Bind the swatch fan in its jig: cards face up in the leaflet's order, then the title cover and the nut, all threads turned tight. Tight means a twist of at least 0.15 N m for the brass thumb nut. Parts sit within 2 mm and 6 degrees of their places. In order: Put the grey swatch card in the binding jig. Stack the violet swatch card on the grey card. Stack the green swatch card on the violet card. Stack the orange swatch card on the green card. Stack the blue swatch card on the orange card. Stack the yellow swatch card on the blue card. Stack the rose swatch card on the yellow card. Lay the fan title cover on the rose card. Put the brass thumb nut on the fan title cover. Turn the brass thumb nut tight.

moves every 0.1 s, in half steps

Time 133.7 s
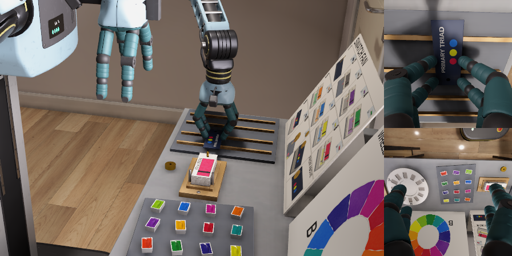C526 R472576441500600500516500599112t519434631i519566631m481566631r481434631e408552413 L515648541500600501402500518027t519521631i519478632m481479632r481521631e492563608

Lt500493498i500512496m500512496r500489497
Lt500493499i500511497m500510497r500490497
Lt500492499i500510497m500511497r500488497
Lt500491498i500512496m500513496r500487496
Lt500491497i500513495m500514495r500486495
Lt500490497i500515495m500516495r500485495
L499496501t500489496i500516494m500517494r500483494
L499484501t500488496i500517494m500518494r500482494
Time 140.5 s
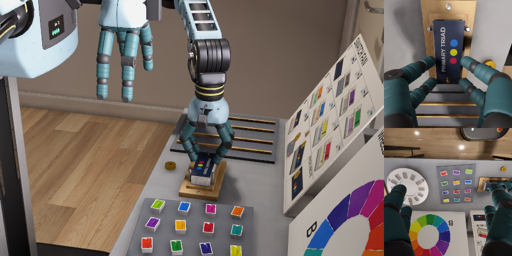C526 R472576441500600500516500599112t519434631i519566631m481566631r481434631e408552413 L508641499501600500402501519031t519523631i519477631m481476631r481523630e487566571

L492464503506428500500t500502500i500498500m500499500r500502500
L483466503508394500500i500495501r500505501e491472486
L475470506510372501500m500496501
L468476508510362504500
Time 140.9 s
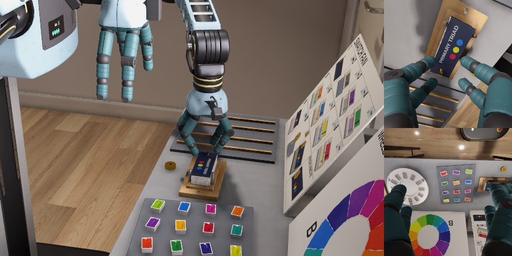C526 R472576441500600500516500599112t519434631i519566631m481566631r481434631e409552414 L506636500499600504404501471034t519525631i519476631m481476631r481524630e486562569

L462480508509358506500
L461486509507356507500
L458490509506356508500
L458496509504356510500
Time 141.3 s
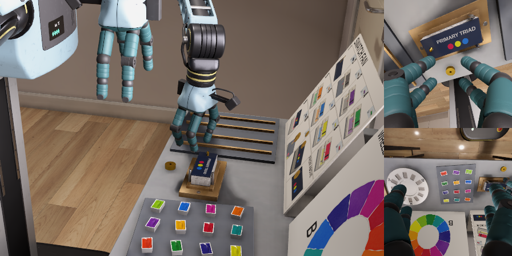C526 R472576441500600500516500599112t519434631i519566631m481566631r481434631e409552414 L500633501492600504455500411034t519525631i519475631m481475631r481525631e487559571

L458498512503356511500
L458502512500356511500
L458506512497354511500e512474542
L459512511496354510500e508466538
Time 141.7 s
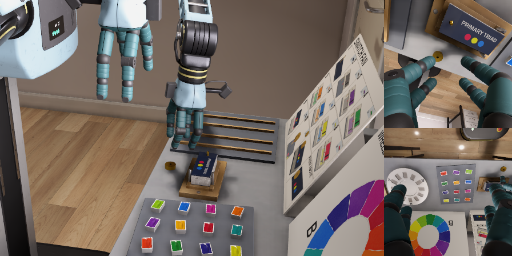C526 R472576441500600500516500599112t519434631i519566631m481566631r481434631e409552414 L493634502487599495533500406034t519525631i519475631m481475631r481525631e489556577

L461514509494358509500
L468518508493368507500
L476516507493380507500
L485514507492396506500
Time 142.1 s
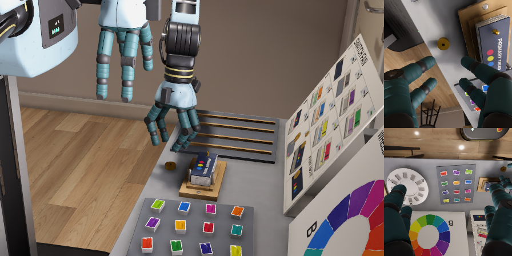C526 R472576441500600500516500599112t519434631i519566631m481566631r481434631e408552413 L488637502492598483589499454034t519525631i519475631m481475631r481525631e489549581

L492510506493410504500
L494506503496440501500
L497504503499466501500
hold
